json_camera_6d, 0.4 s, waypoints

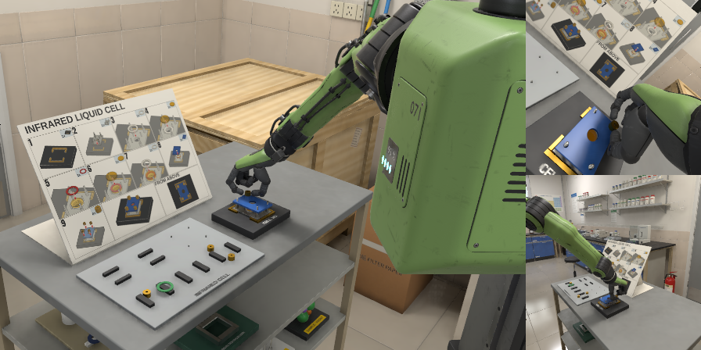R -37 53 1330, -7 90 42, -88 -25 39, 7, tips 12 31 107, 25 62 108, 7 44 75, -10 40 66. Base. Camera 658, 7 -90 -42
{"arm": {"position": [-0.037, 0.053, 1.330], "rotation": [-0.463, 0.343, -0.817, -0.884, -0.253, 0.394], "gripper": 0.007, "thumb": [0.012, 0.031, 0.107], "index": [0.025, 0.062, 0.108], "middle": [0.007, 0.044, 0.075], "ring": [-0.010, 0.040, 0.066]}, "base": [0.000, 0.000, 0.000]}

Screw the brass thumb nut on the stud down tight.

{"arm": {"position": [-0.037, 0.052, 1.330], "rotation": [-0.463, 0.344, -0.817, -0.884, -0.252, 0.394], "gripper": 0.000, "thumb": [0.012, 0.041, 0.104], "index": [0.024, 0.051, 0.104], "middle": [0.007, 0.044, 0.074], "ring": [-0.010, 0.040, 0.067]}, "base": [0.000, 0.000, 0.000]}
